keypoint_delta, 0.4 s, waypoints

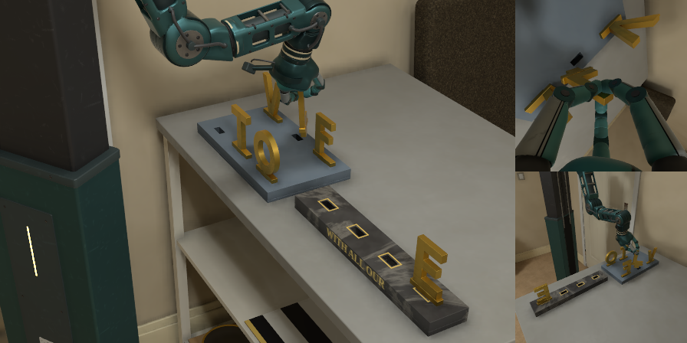R 77 743 1580, 9 77 63, 54 -58 62, 4, tips 0 -5 152, 5 3 153, -17 10 151. Base. Camera 895, 0 51 86, 100 1 0

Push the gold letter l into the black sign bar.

R433490472533521470604475478t500533474i461477458m537479469 B500500500
